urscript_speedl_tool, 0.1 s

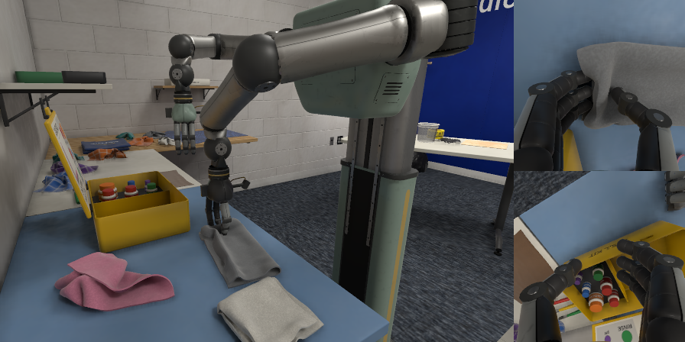R -236 196 960, 0 100 -1, 19 -1 -98, 45, tips 0 -32 145, 23 30 147, 0 30 147, -23 31 147. L -101 393 773, 2 100 -6, 43 -6 -90, 23, tips 0 24 145, 23 -17 147, 0 -17 147, -23 -17 147. Base. Camera 412, 0 28 96, 100 -1 0

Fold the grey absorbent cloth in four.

speedl(in_tool([0.000, 0.000, 0.000, 0.00, 0.00, 0.00]), a=5) # right
rq_move(163) # right
set_thumb([0.000, 0.000, 0.000]) # right
set_index([0.000, 0.000, 0.000]) # right
set_middle([0.000, 0.000, 0.000]) # right
set_ring([0.000, 0.000, 0.000]) # right
speedl(in_tool([0.000, 0.000, 0.000, 0.00, 0.00, 0.00]), a=5) # left
rq_move(216) # left
set_thumb([0.000, 0.000, 0.000]) # left
set_index([0.000, 0.014, 0.000]) # left
set_middle([0.000, 0.014, 0.000]) # left
set_ring([0.000, 0.014, 0.000]) # left
set_base([0.000, 0.000, 0.00])
